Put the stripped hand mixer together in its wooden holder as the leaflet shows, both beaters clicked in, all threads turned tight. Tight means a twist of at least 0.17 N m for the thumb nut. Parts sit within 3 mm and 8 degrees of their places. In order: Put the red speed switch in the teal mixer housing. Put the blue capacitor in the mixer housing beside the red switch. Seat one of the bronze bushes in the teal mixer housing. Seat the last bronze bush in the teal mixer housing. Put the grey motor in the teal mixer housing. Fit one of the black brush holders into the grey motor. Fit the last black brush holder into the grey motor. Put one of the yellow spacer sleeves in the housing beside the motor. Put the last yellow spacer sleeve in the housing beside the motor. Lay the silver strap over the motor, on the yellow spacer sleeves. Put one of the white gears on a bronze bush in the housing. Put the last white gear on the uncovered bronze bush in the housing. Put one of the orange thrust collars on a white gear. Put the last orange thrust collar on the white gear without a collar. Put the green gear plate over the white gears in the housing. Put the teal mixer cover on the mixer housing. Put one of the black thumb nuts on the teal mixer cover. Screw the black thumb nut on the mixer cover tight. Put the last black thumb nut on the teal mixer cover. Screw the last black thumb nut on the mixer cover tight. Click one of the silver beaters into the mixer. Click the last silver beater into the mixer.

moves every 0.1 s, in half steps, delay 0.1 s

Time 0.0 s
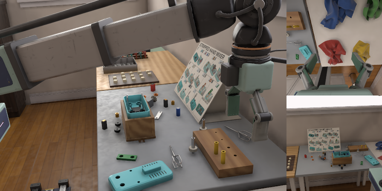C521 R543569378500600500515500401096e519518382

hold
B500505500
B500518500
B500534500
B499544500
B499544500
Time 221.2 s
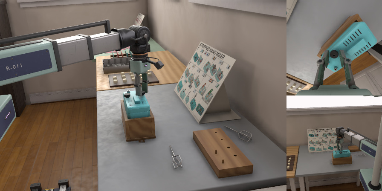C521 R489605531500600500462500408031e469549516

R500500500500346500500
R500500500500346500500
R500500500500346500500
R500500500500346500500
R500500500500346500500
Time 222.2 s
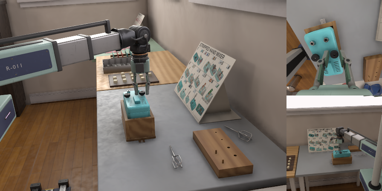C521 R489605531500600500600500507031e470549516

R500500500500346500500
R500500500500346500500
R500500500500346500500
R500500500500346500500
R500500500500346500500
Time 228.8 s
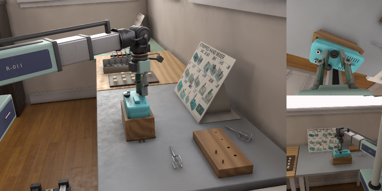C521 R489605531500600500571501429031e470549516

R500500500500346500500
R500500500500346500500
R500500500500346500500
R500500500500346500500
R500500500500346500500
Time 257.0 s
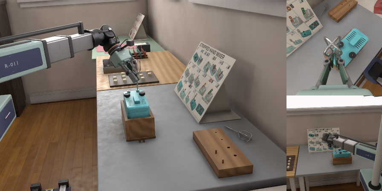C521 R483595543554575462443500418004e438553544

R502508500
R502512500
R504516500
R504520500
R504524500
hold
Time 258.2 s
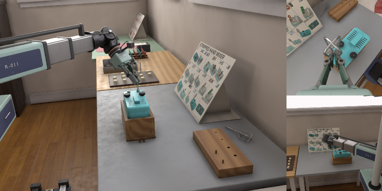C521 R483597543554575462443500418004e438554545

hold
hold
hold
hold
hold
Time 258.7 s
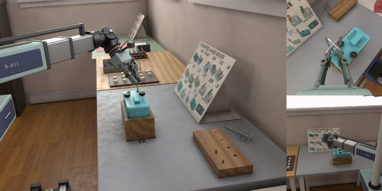C521 R483597544553575462442500418018e438554545

R498498500
R492488504
R482472511
R461440526
R442410541
R426386551
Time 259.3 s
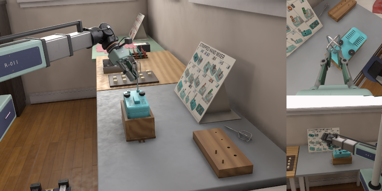C521 R480591546553576462442500418018e436551546

R424376551
R452374540504502504500
R491378520506504508500
R550404490511508514500
R600434463513510517500
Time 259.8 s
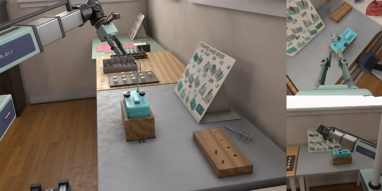C521 R470567554551578463441501419018e428530554

R632466444515514521500
R647486435517514523500
R647500433521516525500
R647510433523518525500
R647520433525518527500
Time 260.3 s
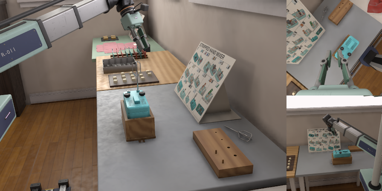C521 R499561541533590470433500426018e463516541

R647526433525518527500
R645532433527518527500
R643538433529520527500
R639546436531520527500
R639552436533520527500
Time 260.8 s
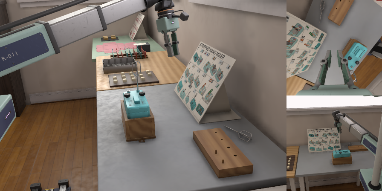C521 R528568528512598486423500436018e501517523

R635562438533520525500
R633568438533520525500
R627578440533520523500
R626586442533518521500
R618596447533518519500
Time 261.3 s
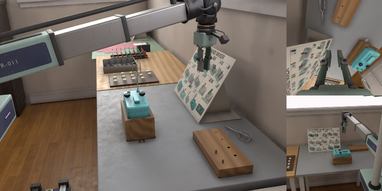C521 R554582515494599509415500447018e535529501

R610606449531518519500
R598620456529516517500
R586630460529516515500
R569640469527514513500
R551642476522512509500
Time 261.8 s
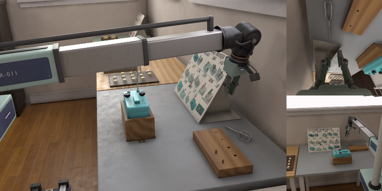C521 R573603507485595529410499456018e555547486

R533636484518510507500
R518622493514508505500
R508598496
R502574498
R500546500
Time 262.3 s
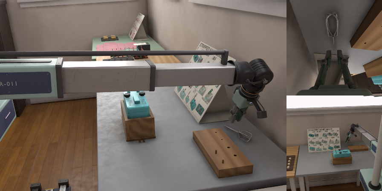C521 R579630504483590540408500462018e564576476

R500526500
hold
hold
hold
R500506500
R500514502
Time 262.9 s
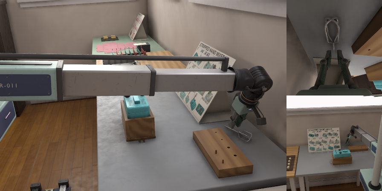C521 R579633504483590540408500461018e564579476

R500524502
R500532502
R500530500
R500522500
hold
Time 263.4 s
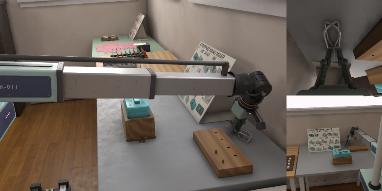C521 R579638505483590540408500461018e564583477

R500504500
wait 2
R500502500500500500491
R500502500500500500491
R500502500500500500491
hold
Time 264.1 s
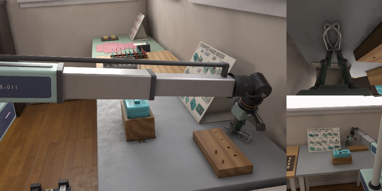C521 R579639504483590540408500461011e564584477

R500500500500500500492
hold
hold
hold
R500492500
R500478500
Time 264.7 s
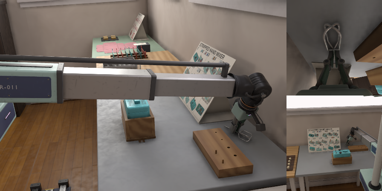C521 R579639504483590540408500461004e564584477

R500444500
R498400500498500500500
R492364496494498496500
R479344489486494493500
R457344480478490491500
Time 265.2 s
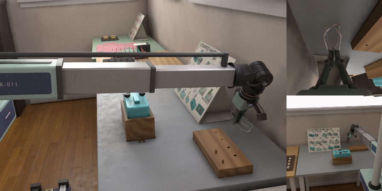C521 R578623504484591539408500461004e562566477

R435352469471488487500
R412364460467486485500
R396378453465486482500
R382392451461484480500
R370404452459482476500
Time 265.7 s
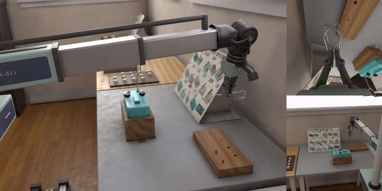C521 R565596498490597521411500454004e547542481

R362412456457482474500
R356420464457480472500
R351428477455480470500
R347434491455480470500
R346440507457480468500
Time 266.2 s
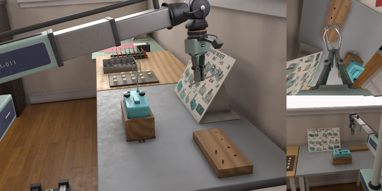C521 R534577490510599488419501442004e502525490

R347446525456480466500
R352454547458480464500
R357460569460482464500
R366468590462482464500
R377476606464482466500
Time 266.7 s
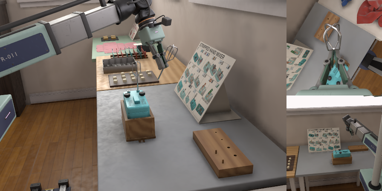C521 R507568496533588465427500432004e468524503

R387486619468482465500
R398492631470482467500
R406502638475484469500
R414512644477486471500
R426536633481488475500
